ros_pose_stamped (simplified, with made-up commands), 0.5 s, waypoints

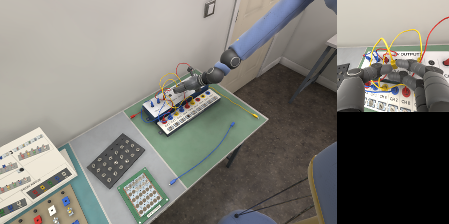R 621 -625 163, 69 -23 -68, -54 -80 -28, 0, tips 0 -12 160, 15 15 162, -15 -1 156. Base. Camera 494 119 921, 15 -60 -79, -98 -20 -4
pose: {position: {x: 0.6209, y: -0.6249, z: 0.1631}, orientation: {x: -0.859, y: 0.319, z: -0.400, w: 0.012}}
gripper: {position: 0.0000}
thumb: {thumb_x: 0.0000, thumb_y: -0.0119, thumb_z: 0.1596}
index: {index_x: 0.0152, index_y: 0.0154, index_z: 0.1624}
middle: {middle_x: -0.0152, middle_y: -0.0012, middle_z: 0.1560}
base: {forward: 0.0000, left: 0.0000, turn_left: 0.000}

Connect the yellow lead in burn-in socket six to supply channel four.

pose: {position: {x: 0.6268, y: -0.6288, z: 0.1281}, orientation: {x: -0.857, y: 0.319, z: -0.404, w: 0.011}}
thumb: {thumb_x: 0.0000, thumb_y: 0.0090, thumb_z: 0.1435}
index: {index_x: 0.0152, index_y: -0.0105, index_z: 0.1472}
middle: {middle_x: -0.0152, middle_y: -0.0076, middle_z: 0.1509}
